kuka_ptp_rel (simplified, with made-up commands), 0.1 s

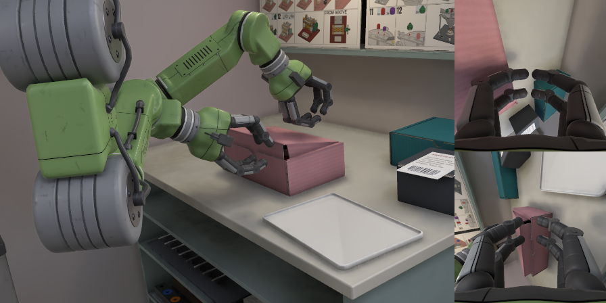R joints -57 -38 20 121 102 86 36, 400 -56 991, 87 -5 -50, -50 1 -87, 21, tips 18 -19 146, 18 18 146, -18 18 146, -18 -18 146. L joints -19 10 17 91 146 99 -19, 627 30 994, 57 -12 -81, 81 -7 58, 4, tips 18 10 130, 18 -10 131, -18 -12 132, -18 9 131. Torso joints 800. Base. Camera -110 -805 1273, 49 82 -29, 84 -53 -12

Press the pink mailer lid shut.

R: PTP_REL {A1 1.90, A2 -0.58, A3 -0.01, A4 0.63, A5 0.60, A6 -1.34, A7 -0.54}
R: GRIP(24.6)
L: PTP_REL {A1 -0.30, A2 0.24, A3 1.40, A4 -0.69, A5 -3.19, A6 5.94, A7 -0.98}
L: GRIP(3.1)
